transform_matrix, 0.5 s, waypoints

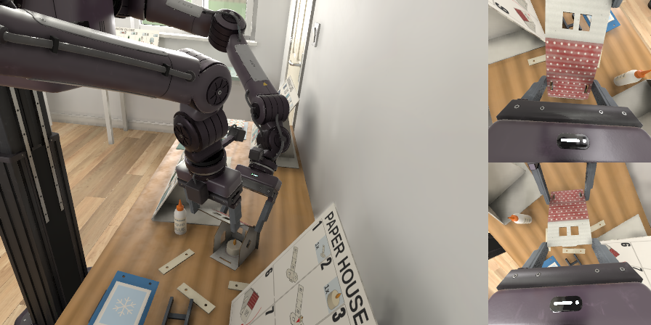R 452 -139 906, 8 22 -97, 94 -35 0, 87. L 491 -37 828, -22 -60 -77, -94 34 0, 87. Base. Camera 567 -612 1280, -12 88 -46, 98 18 8
right matrix: 0.340 0.937 0.080 0.452 0.912 -0.350 0.215 -0.139 0.230 0.000 -0.973 0.906; gripper: 0.087
left matrix: -0.265 -0.939 -0.220 0.491 -0.718 0.344 -0.605 -0.037 0.644 -0.002 -0.765 0.828; gripper: 0.087
base: 0.000 0.000 0.000

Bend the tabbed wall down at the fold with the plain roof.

right matrix: 0.292 0.937 0.190 0.450 0.773 -0.348 0.530 -0.146 0.563 -0.008 -0.827 0.885; gripper: 0.082
left matrix: -0.265 -0.938 -0.222 0.490 -0.720 0.346 -0.601 -0.037 0.641 0.000 -0.768 0.825; gripper: 0.082
